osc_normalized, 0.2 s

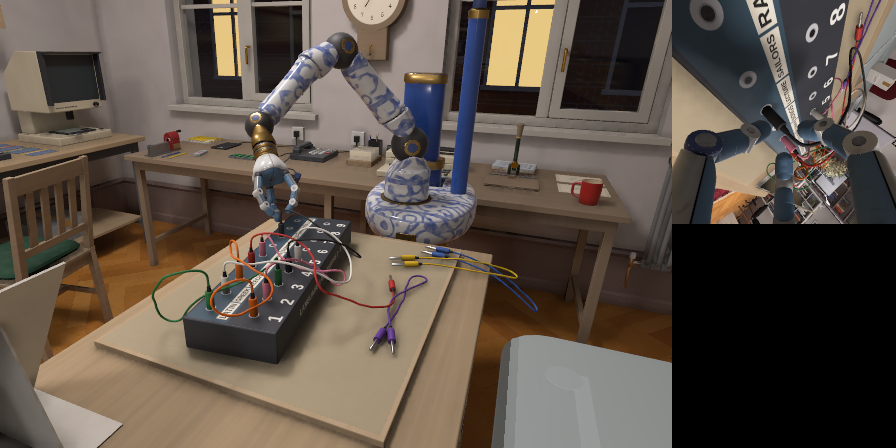R 523 -214 126, 56 47 -68, 52 44 73, 30, tips 0 -23 147, 20 12 147, -20 12 147. Base. Camera 1405 236 478, -88 -31 -36, -33 94 1

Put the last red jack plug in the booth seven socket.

[-0.085, -0.078, 0.109, 0.000, 0.000, 0.000, 0.60, 0.000, 0.000, 0.000, 0.000, 0.000, 0.000, 0.000, 0.000, 0.000, 0.000, 0.000, 0.000]
